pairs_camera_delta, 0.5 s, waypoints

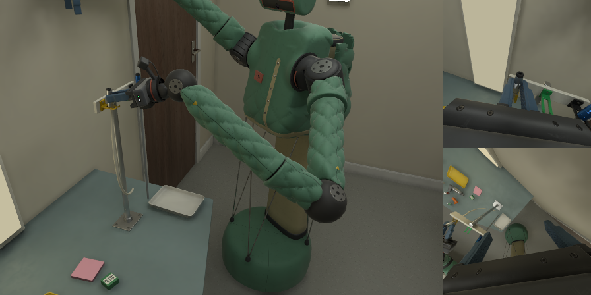R -482 -454 1090, -4 86 50, -56 -44 70, 110. L -310 -144 958, -96 11 24, 16 -49 86, 16. Camera 920, 4 -86 -50

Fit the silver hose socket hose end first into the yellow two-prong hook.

R: position x=+0 y=+0 z=+0 rotation rx=-0.1 ry=+0.0 rz=+0.0 | L: position x=+0 y=+0 z=+1 rotation rx=+0.1 ry=+0.1 rz=+0.0 grip=+15
